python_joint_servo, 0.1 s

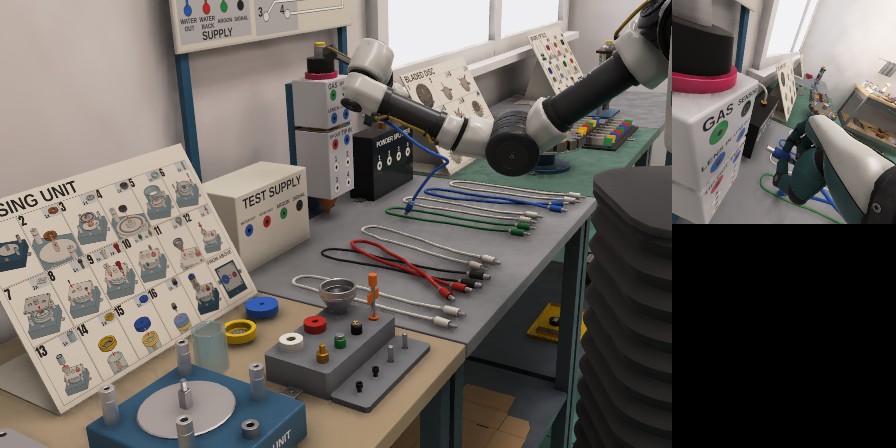R joints 43 23 73 -38 -108 95, 497 -551 226, 17 -35 -92, -49 -84 23, 2, tips 18 34 106, 18 58 107, 6 45 62, -10 44 55, -22 42 50. Torso joints 335. Base. Camera 504 979 548, 5 -94 -34, -100 -4 -4
arm.servo_j([0.749, 0.398, 1.278, -0.668, -1.878, 1.664])
arm.gripper.move(0.002)
arm.move_thumb(0.018, 0.034, 0.106)
arm.move_index(0.018, 0.058, 0.107)
arm.move_middle(0.006, 0.045, 0.062)
arm.move_ring(-0.010, 0.044, 0.055)
arm.move_little(-0.022, 0.042, 0.050)
torso.move(0.335)
base.move(0.000, 0.000, 0.000)

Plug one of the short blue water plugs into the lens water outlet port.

arm.servo_j([0.746, 0.399, 1.287, -0.667, -1.883, 1.660])
arm.gripper.move(0.000)
arm.move_thumb(0.018, 0.043, 0.102)
arm.move_index(0.021, 0.048, 0.101)
arm.move_middle(0.006, 0.046, 0.062)
arm.move_ring(-0.010, 0.044, 0.054)
arm.move_little(-0.022, 0.042, 0.051)
